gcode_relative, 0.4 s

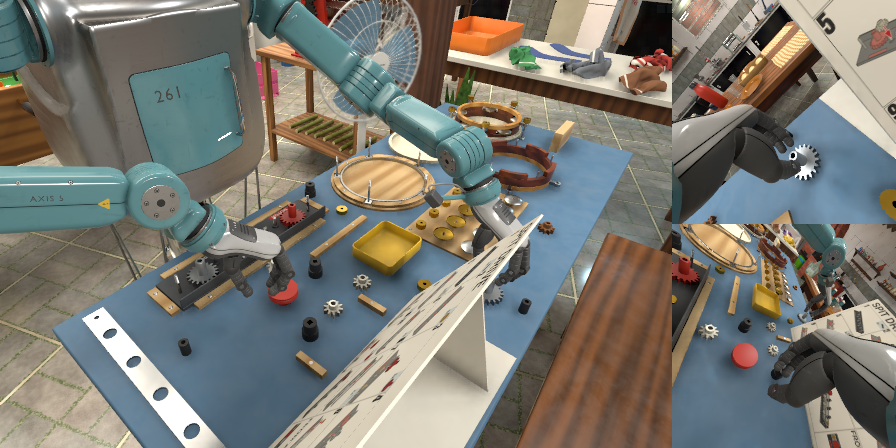R 422 -123 103, 0 0 -100, 56 83 0, 21, tips 15 29 124, 24 65 125, 6 65 125. L 672 198 57, 0 0 -100, -100 0 0, 22, tips 15 -28 125, 24 -65 126, 7 -66 126. Base. Camera 791 -390 560, -50 62 -60, 77 64 1

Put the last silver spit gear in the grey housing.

T1 G91 G1 X0.0 Y0.0 Z0.0 A0.0 B0.0 C0.0 S20.8
T2 G91 G1 X-0.1 Y0.1 Z-22.6 A0.0 B0.0 C0.0 S14.2
T2 M100 (thumb) -0.3 -4.9 0.0
T2 M100 (index) 0.8 4.2 0.0
T2 M100 (middle) 0.0 4.6 0.0
